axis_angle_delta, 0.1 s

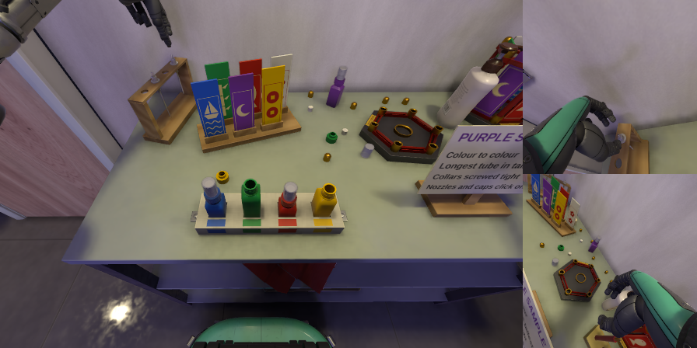R 539 -526 1050, -1 0 -100, 87 49 0, 38, tips 15 20 124, 23 73 125, 6 73 125, -10 40 66, -21 39 60. L 779 242 1011, 18 -11 -98, -94 -33 -13, 33, tips 15 -23 125, 24 -70 126, 6 -70 125, -10 -40 66, -21 -39 59. Base. Head 0 40. Camera 171 0 1218, 61 0 -79, 0 -100 0

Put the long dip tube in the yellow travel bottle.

right position: 0.0 0.0 0.0; gripper: 3.8; thumb: 0.0 0.0 0.0; index: 0.0 0.0 0.0; middle: 0.0 0.0 0.0; ring: 0.0 0.0 0.0; little: 0.0 0.0 -0.1
left position: 1.0 0.7 -1.6; rotation: 0.11 -0.69 0.72 1.3; gripper: 3.3; thumb: 0.0 0.1 0.0; index: 0.0 -0.1 0.0; ring: 0.0 0.0 0.0; little: -0.1 0.0 0.0
base: 0.0 0.0 0.0
